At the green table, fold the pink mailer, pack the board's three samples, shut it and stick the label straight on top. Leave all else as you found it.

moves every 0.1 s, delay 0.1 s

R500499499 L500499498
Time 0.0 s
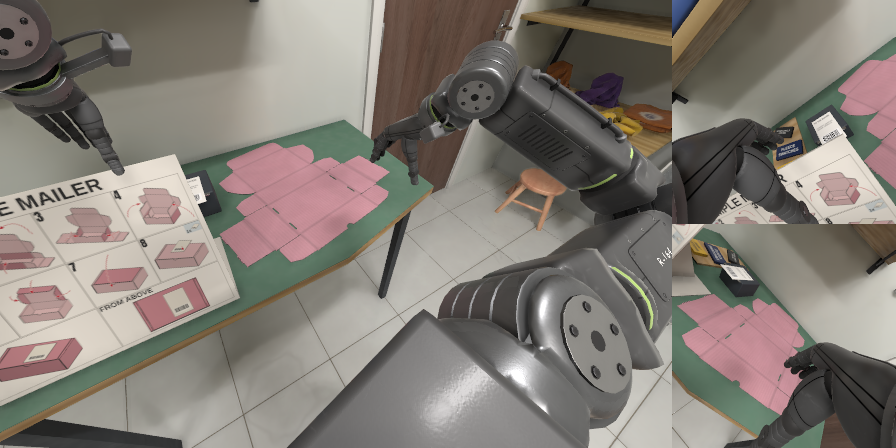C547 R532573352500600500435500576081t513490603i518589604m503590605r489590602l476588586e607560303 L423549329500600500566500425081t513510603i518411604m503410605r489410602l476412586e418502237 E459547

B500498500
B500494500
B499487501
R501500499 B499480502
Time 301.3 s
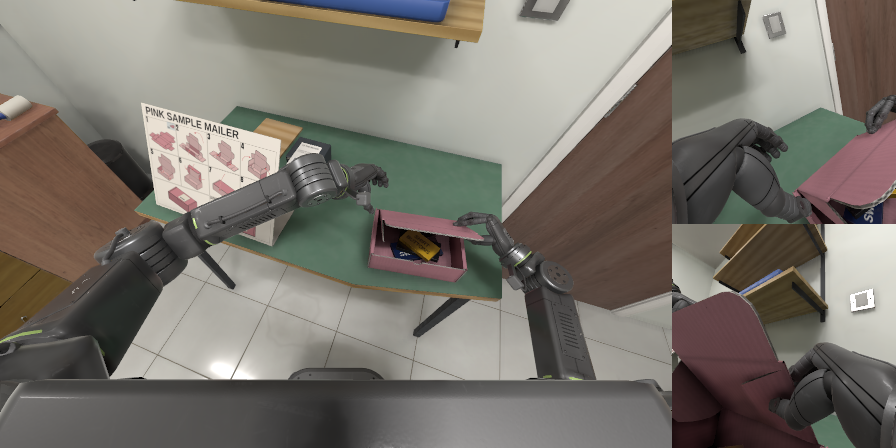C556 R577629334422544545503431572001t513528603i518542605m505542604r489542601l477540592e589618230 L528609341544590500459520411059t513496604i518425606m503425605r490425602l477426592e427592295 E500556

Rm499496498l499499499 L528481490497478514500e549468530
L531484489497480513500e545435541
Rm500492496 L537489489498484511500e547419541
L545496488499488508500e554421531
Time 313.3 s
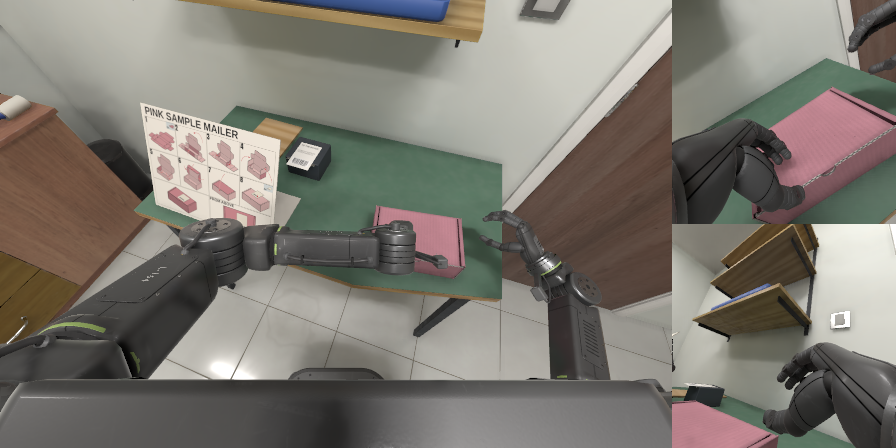C556 R593629331429541557504422562034t513516604i518563605m503563605r489563602l477565592e590617230 L541635322520598501481505402032t513483604i518439605m503436605r490437602l477435592e451593298 E500556

R486497505502505498500 L424497497503504503500e427488491
R486497505502505498500 L424498496503505504500e427485486
R486496505501505498500 L424498497503505504500e428482481
R486497505501505498500 L425498497504504504500e429479476
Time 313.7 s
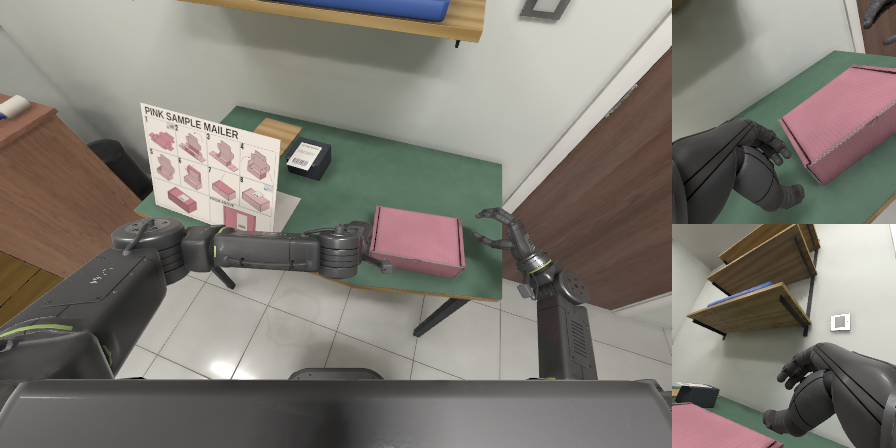C556 R589629334432541561506421561034t513516604i518563605m503563605r489563602l477565592e587619229 L518634322517598505476509403033t513483604i518438605m503437605r490437602l477435592e428590296 E500556

R486496505501504499500 L425497497504504503500e430478469
R486497505501504499500 L425497496504504503500e432478461
R486497505501504499500 L425497496503504503500e435474456
R486497504501505498500 L425498496504504503500e440470453
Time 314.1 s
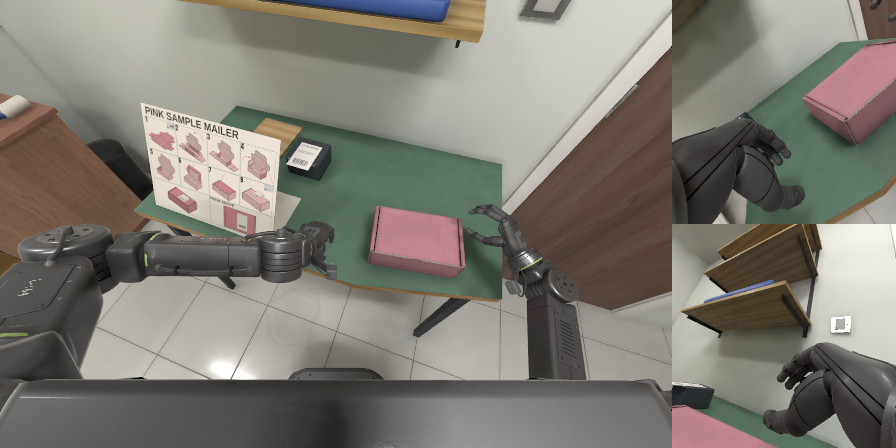C556 R585628336436542565508420560034t513516604i518563605m503563605r489563602l477565592e584620228 L495634321514599508471512405033t513484604i518437605m503437605r490437602l477435592e406584287 E500556

R486497504501505498500 L425497497504504503500
R486497504501505498500 L425498497504504503500
R486497505501505499500 L425497497503504503500
R486497505501505499500 L426498496503504503500
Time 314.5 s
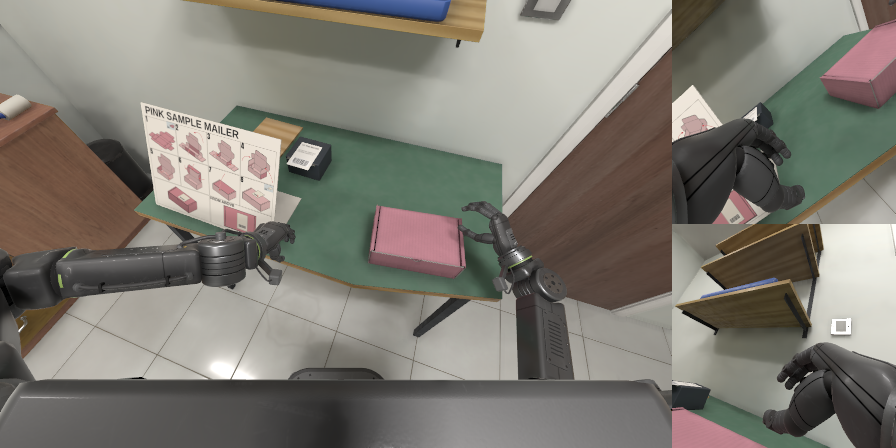C556 R581627337440543568509419559034t513516604i518563605m503563605r489563602l477565592e581621227 L471633321512599512467515407033t513484604i518437605m503437605r490437602l477435592e388574272 E500556

R486498505501505499500 L426498496504504503500
R487497505502504498500 L426498496504504503500
R487497505502504498500 L426497497504504503500
R488497505501504498500 L429497497503504503500
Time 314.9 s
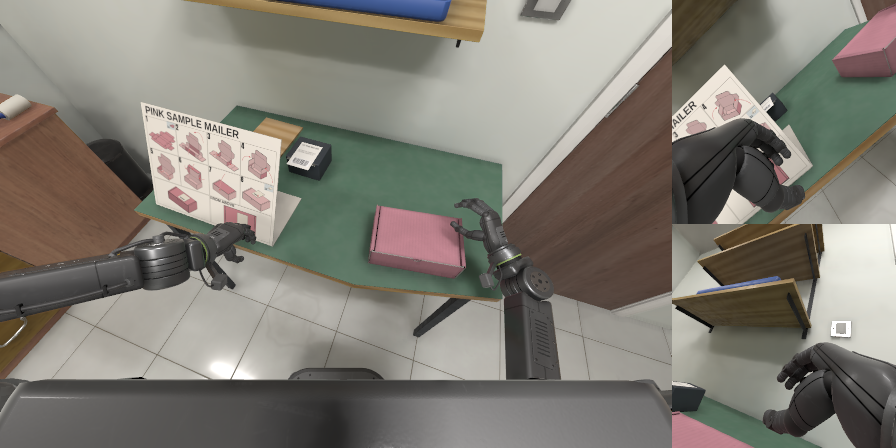C556 R577626340445543571511419557034t513516604i518563605m503563605r489563602l477565592e577622227 L448632320509598515462518409033t513484604i518437605m503437605r490437602l477435592e378562254 E500556

R491498503 L448497498503503503500
L470498498
R499499500500501500500
hold
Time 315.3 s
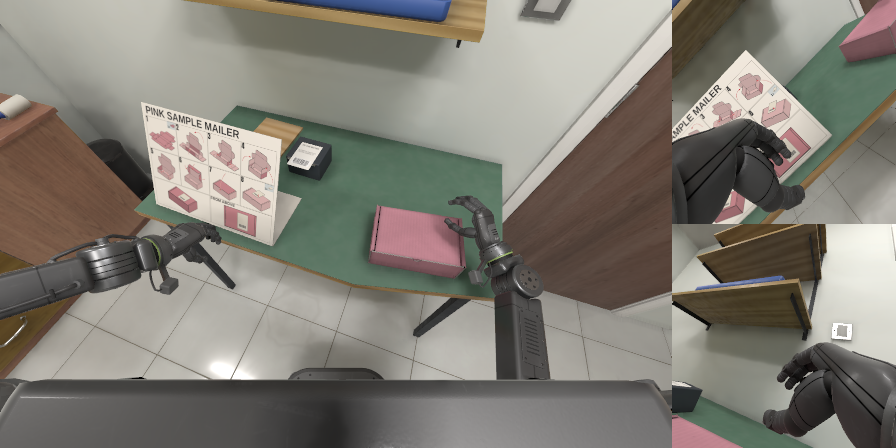C556 R574626341448543574512418556034t513516604i518563605m503563605r489563602l477565592e574623227 L430632320507598518458519411033t513484604i518437605m503437605r490437602l477435592e375554243 E500556

L501500499500500500500
hold
hold
L500499499
hold
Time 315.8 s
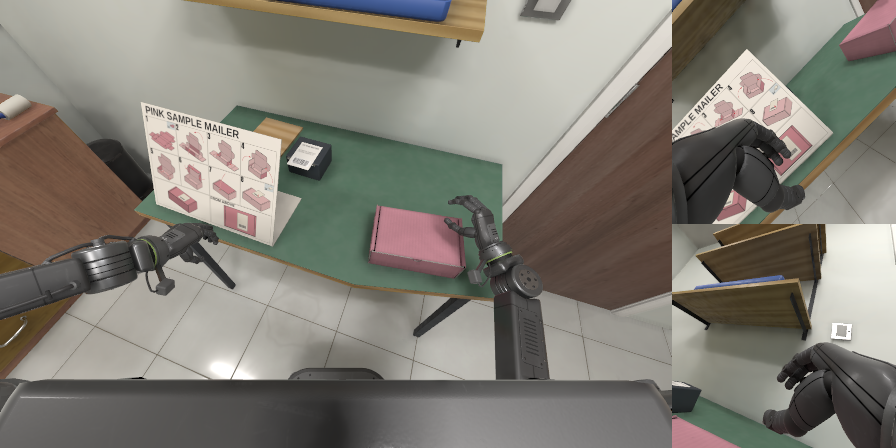C556 R574626341448543574512418556034t513516604i518563605m503563605r489563602l477565592e574623227 L429632320507598518458519411033t513484604i518437605m503437605r490437602l477435592e375554243 E500556

R501501499
R502501499
hold
hold
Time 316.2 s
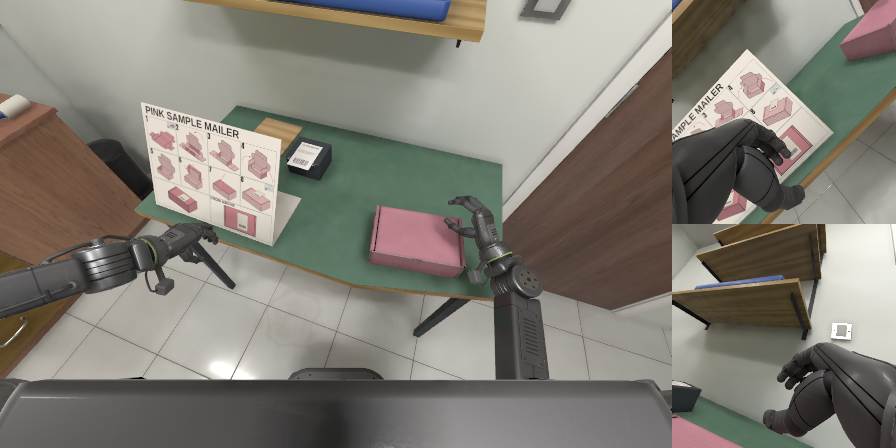C556 R574626341448543574512418556034t513516604i518563605m503563605r489563602l477565592e574623227 L429632320507598518458519411033t513484604i518437605m503437605r490437602l477435592e375554243 E500556

hold
B501501501
B503506501
B508515500
B513526498
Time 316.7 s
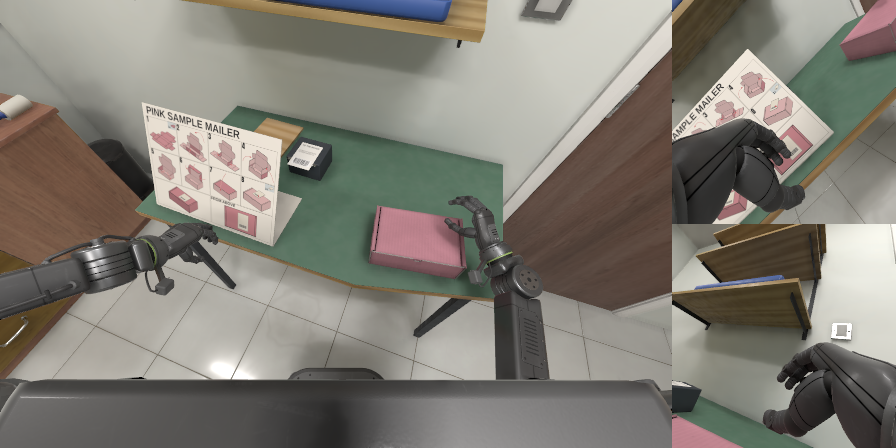C556 R574626341448543574512418556034t513516604i518563605m503563605r489563602l477565592e573623227 L429632320507598518458519411033t513484604i518437605m503437605r490437602l477435592e374554243 E500556

B518537498
B523546498
B526554498
B529559498
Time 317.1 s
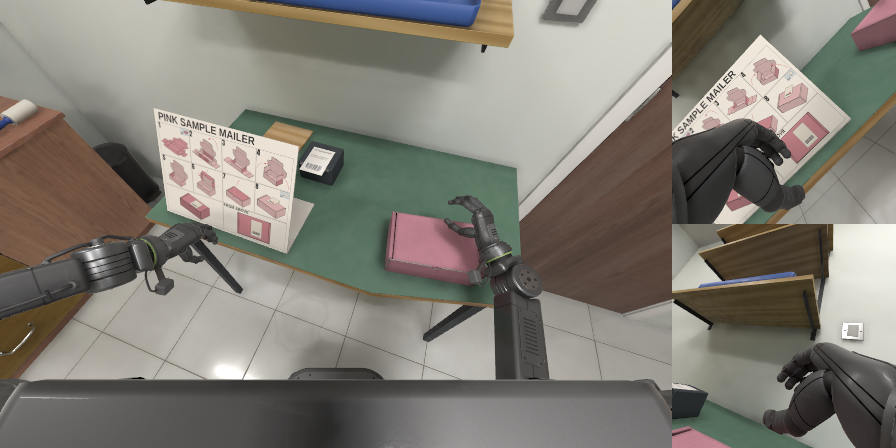C556 R573626341448543574512418556034t513516604i518563605m503563605r489563602l477565592e573623227 L428632320507598518458519411033t513484604i518437605m503437605r490437602l477435592e374554243 E500556

B530562498
B531562498
B530560497
B528557498
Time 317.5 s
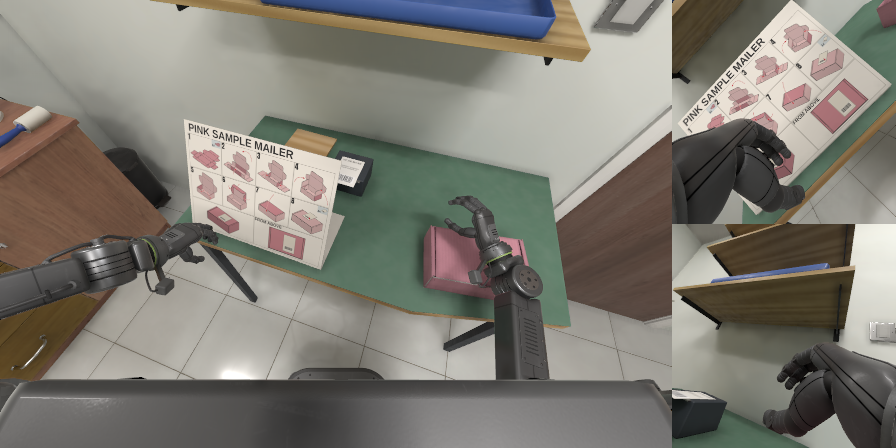C556 R574626341448543574512418556034t513516604i518563605m503563605r489563602l477565592e574623227 L429632320507598518458519411033t513484604i518437605m503437605r490437602l477435592e375554243 E500556

B525551498
B521544498
B517534498
B512524499
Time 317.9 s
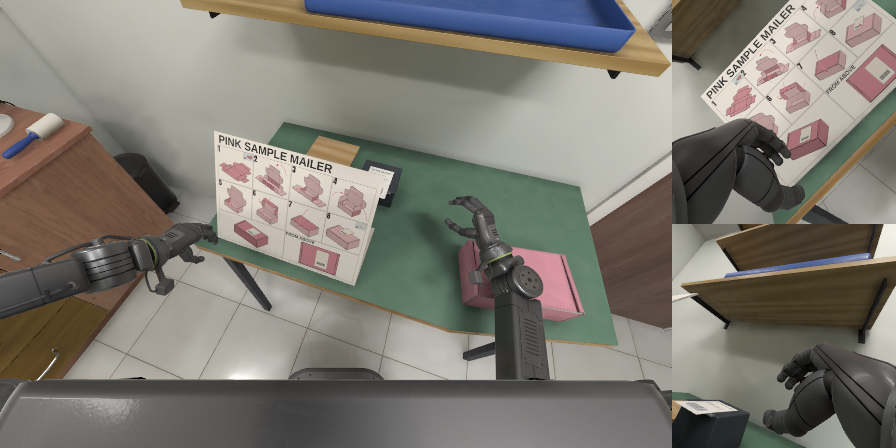C556 R575626341448543574512418556034t513516604i518563605m503563605r489563602l477565592e575623226 L429632319507598518458519411033t513484604i518437605m503437605r490437602l477435592e376554242 E500556

B506513500
hold
hold
L502499498
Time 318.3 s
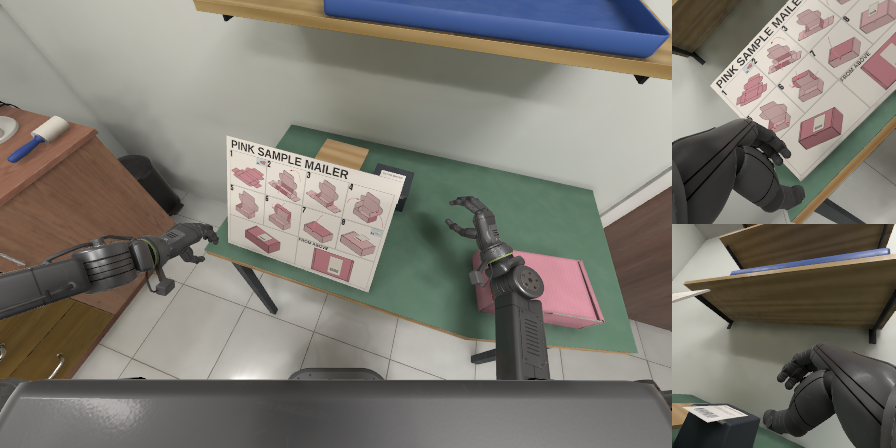C556 R575626341448543574512418556034t513516604i518563605m503563605r489563602l477565592e575623226 L430632319507598518458519411033t513484604i518437605m503437605r490437602l477435592e376554242 E500556

hold
hold
hold
hold
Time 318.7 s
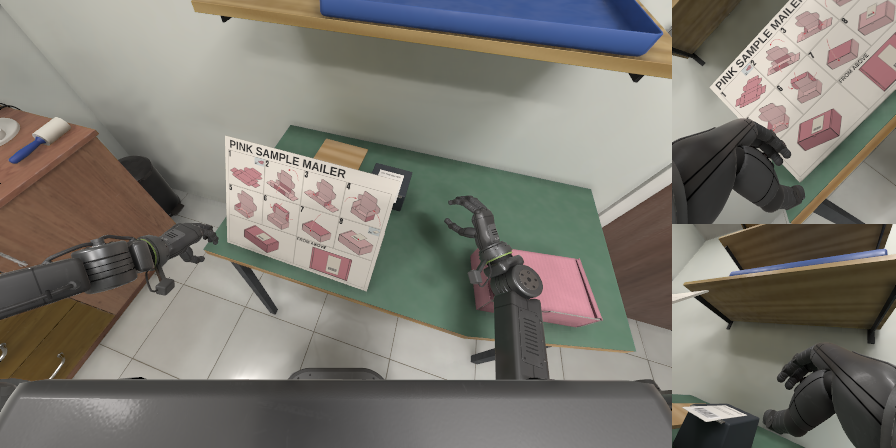C556 R574626341448543574512418556034t513516604i518563605m503563605r489563602l477565592e574623227 L429632320507598518458519411033t513484604i518437605m503437605r490437602l477435592e375554243 E500556

hold
R485504509502506498500e491502502
R469510518503512496500e477505506
R457520525504516495500e455508513
